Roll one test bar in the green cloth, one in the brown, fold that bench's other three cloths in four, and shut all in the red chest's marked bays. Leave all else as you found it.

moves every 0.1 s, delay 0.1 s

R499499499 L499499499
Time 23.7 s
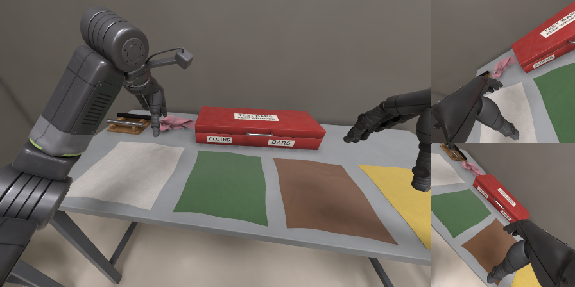C535 R569542301500600500488500599096t515488623i521606624m504606625r487607622l472604602e627547264 L461553350500600500513500401096t515512623i521394624m504394625r487393622l472396602e420560292 E493525

E490500
E465500
E432500
E401500
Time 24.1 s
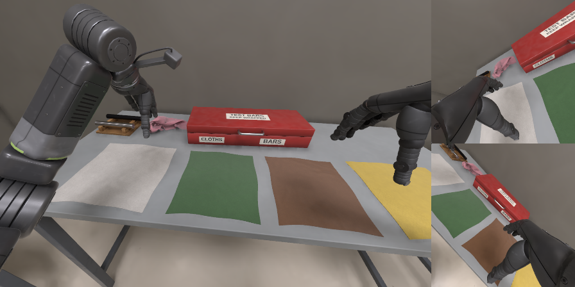C535 R563542307500600500480500598096t515488623i521606624m504606625r487607622l472604602e624547274 L451553347500600500520500402096t515512623i521394624m504394625r487393622l472396602e415560285 E488525

E384500
E384500
E403500
E437500
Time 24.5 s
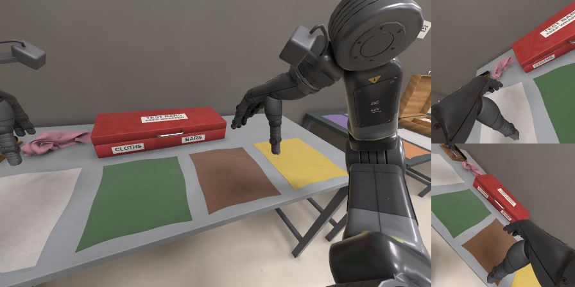C532 R513543328500600500433500574096t515488623i521606624m504606625r487607622l472604602e582548331 L397554306500600500567500426096t515512623i521394624m504394625r487393622l472396602e396561235 E458525

hold
hold
hold
hold
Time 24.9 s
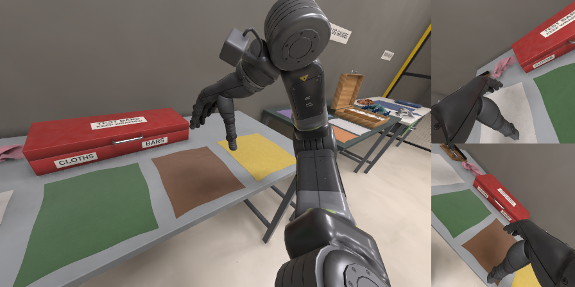C531 R502543329500600500426500567096t515488623i521606624m504606625r487607622l472604602e571548339 L389554295500600500575500433096t515512623i521394624m504394625r487393622l472396602e396561224 E451525

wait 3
E510500
E532500
E562500
E593500
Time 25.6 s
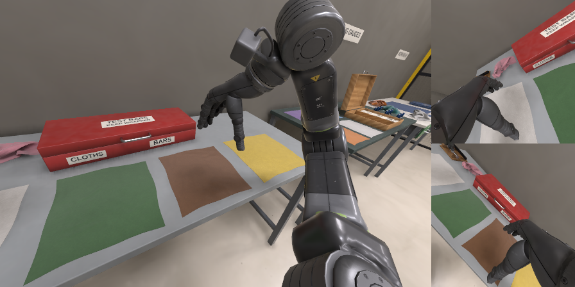C532 R510543328500600500430500572096t515488623i521606624m504606625r487607622l472604602e579548333 L394554303500600500570500428096t515512623i521394624m504394625r487393622l472396602e396561231 E456525

E621500
E641500
E653500
E656500
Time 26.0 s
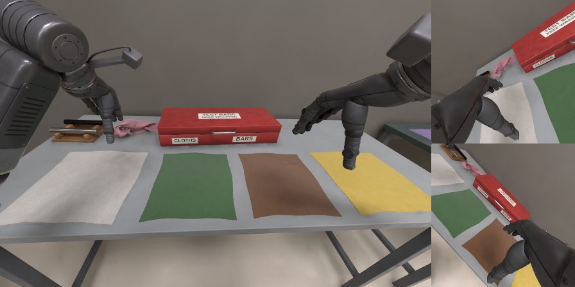C535 R560542309500600500476500597096t515488623i521606624m504606625r487607622l472604602e622547279 L447553345500600500524500403096t515512623i521394624m504394625r487393622l472396602e413560282 E486525

E650500
E636500
E615500
E587500
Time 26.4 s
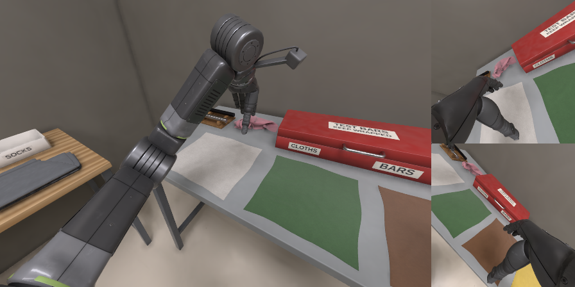C534 R597542256500600500539500592096t515488623i521606624m504606625r487607622l472604602e629547195 L528553353500600500461500408096t515512623i521394624m504394625r487393622l472396602e463560323 E523525

E553500
hold
hold
hold
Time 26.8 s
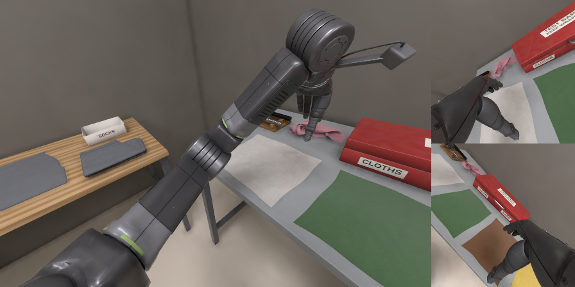C533 R602542232500600500560500580096t515488623i521606624m504606625r487607622l472604602e618548165 L558554342500600500441500420096t515512623i521394624m504394625r487393622l472396602e487560328 E537525

hold
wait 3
R498495499 L498495499
R497488498e498491499 L497487498e501491496
R497480498501500499500e497484498 L497479498501500499500e501484492
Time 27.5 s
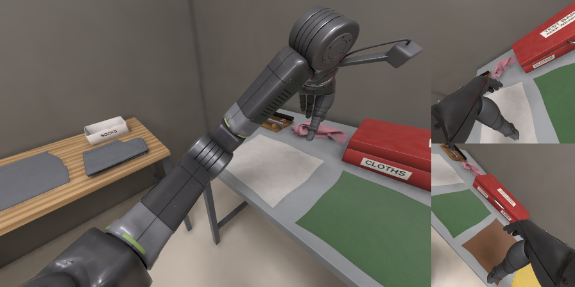C533 R602541232500600500560500580096t515488623i521606624m504606625r487607622l472604602e618548165 L558553342500600500440500420096t515512623i521394624m504394625r487393622l472396602e488560329 E537525

R497475498e497480499 L497474498e501479490
R497474499e498478501 L498473499e502477490
R498477500e498479501 L499477500e502479491
R499479501e498481500 L499480501e501481492
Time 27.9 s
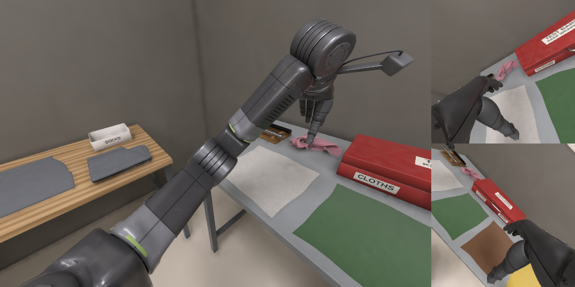C531 R605542236501600501560499580096t515488623i521606624m504606625r487607622l472604602e621550170 L562552346501600501440501420096t515512623i521394624m504394625r487393622l472396602e493562330 E537525

R499480501e498482499 L499481501e500482493
R499481500e498483499 L499482500e500482493
R498481500e498484499 L498482499e500482493
R498479500e498481499 L498480500e500480493
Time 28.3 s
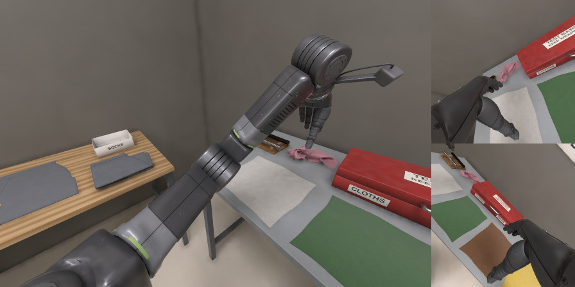C529 R608543240500600501560499580096t515488623i521606624m504606625r487607622l472604602e622551174 L565554350500600501440501420096t515512623i521394624m504394625r487393622l472396602e496564331 E537525

R499479500e498481499 L499479501e500479493
R499479501e498480500 L499479501e501479493
R499479501e498480500 L499480500e502480493
R499482501499500500500e498482497 L499484500500500500500e502484493
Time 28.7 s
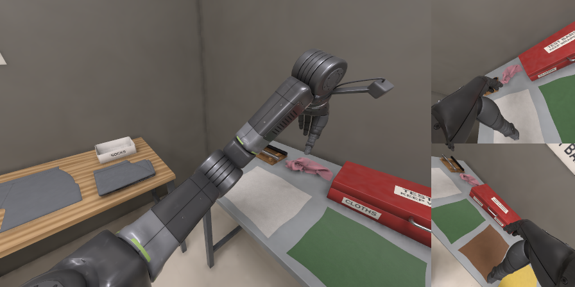C527 R611545244500600501560499580096t515488623i521606624m504606625r487607622l472604602e624554178 L568556355500600501440501420096t515512623i521394624m504394625r487393622l472396602e499565332 E537525

R499488501e498486495 L499490501e503490494
R499495501 L499496501499500500500e503497496
hold
hold
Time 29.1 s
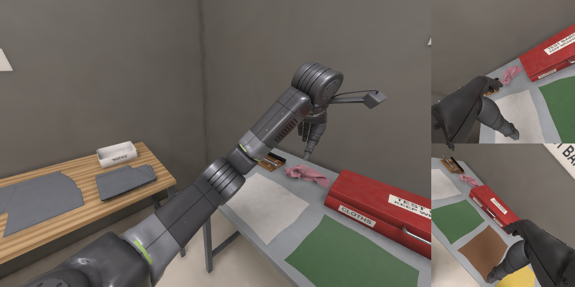C527 R613548246500600500560500580096t515488623i521606624m504606625r487607622l472604602e625554178 L570559356500600499440500420096t515512623i521394624m504394625r487393622l472396602e501567331 E537525

hold
R498498499
hold
B503504498
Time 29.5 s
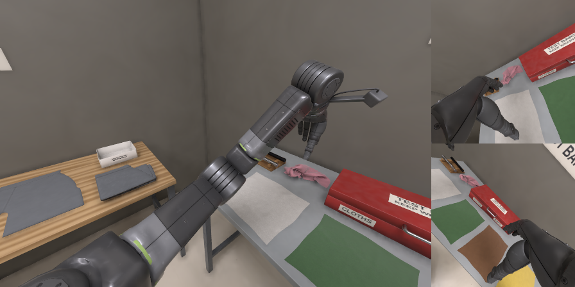C527 R612547246500600500560500580096t515488623i521606624m504606625r487607622l472604602e625554178 L570559356500600500440500420096t515512623i521394624m504394625r487393622l472396602e501567331 E537525

B509512496
B515520493
B519527491
B524534489
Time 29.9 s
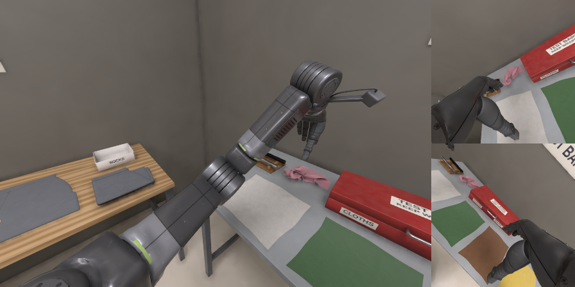C526 R612547246500600500560500580096t515488623i521606624m504606625r487607622l472604602e625554179 L569558357500600500440500420096t515512623i521394624m504394625r487393622l472396602e500567331 E537525

L499500502500500500500 B529539487
B533544485
B536548483
B539551482
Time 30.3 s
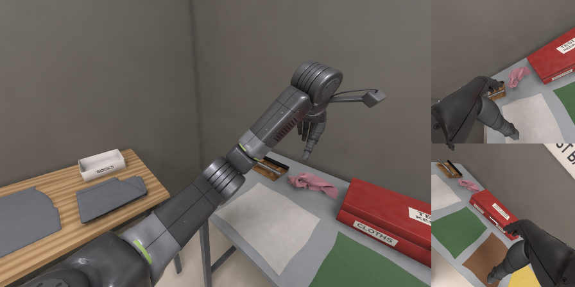C526 R612547246500600500560500580096t515488623i521606624m504606625r487607622l472604602e626554177 L569558357500600500440500420096t515512623i521394624m504394625r487393622l472396602e501567328 E537525

B540553481
B540554481
B540554481
B539552482
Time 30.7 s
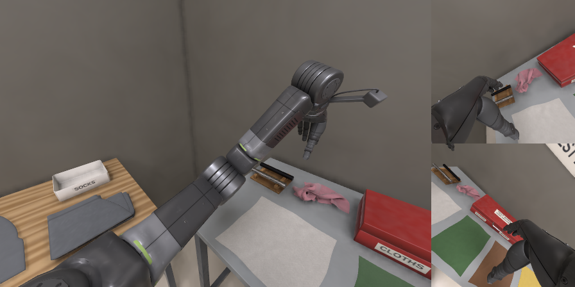C527 R612547246500600500560500580096t515488623i521606624m504606625r487607622l472604602e626554175 L570559356500600500440500420096t515512623i521394624m504394625r487393622l472396602e502567327 E537525

B538550482
B535546484
B532543485
B527537487
